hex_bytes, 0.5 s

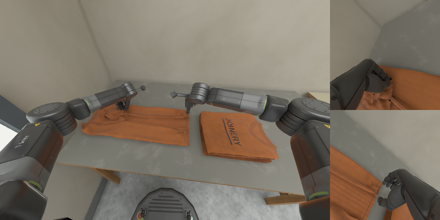R 132 470 451, 0 100 0, 11 0 99, 39, tips 15 20 124, 21 74 125, 4 74 125, -13 73 121, -27 76 109. L -268 542 531, -10 99 -9, 69 0 -73, 0, tips 16 -39 125, 21 -51 126, 3 -45 124, -13 -47 122, -28 -49 110. Base. Head 2 44. Camera 576, 0 73 68, 100 0 0

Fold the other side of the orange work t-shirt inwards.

80080080080080080099680080080080080080080080080080080080080080080070F8C06A08387FE97BFFF800800800800800800800800800800800800800800800800800800800800
